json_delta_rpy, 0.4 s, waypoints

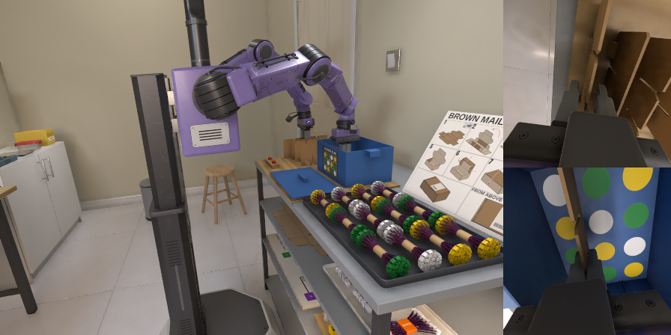R 572 24 82, 0 -1 -100, 100 -1 0, 6. L 559 385 86, 6 0 -100, -1 -100 0, 26. Base. Camera -6 -997 407, 18 94 -29, 97 -21 -7

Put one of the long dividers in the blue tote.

{"right": {"position": {"x": 0.1, "y": 0.1, "z": -2.3}, "rotation": {"roll": 0.0, "pitch": -0.2, "yaw": 0.3}, "grip": 0.00}, "left": {"position": {"x": -0.2, "y": 0.1, "z": -9.7}, "rotation": {"roll": 0.0, "pitch": -0.1, "yaw": 0.0}}, "base": {"forward": -0.3, "left": 0.0, "turn_left": 0.0}}
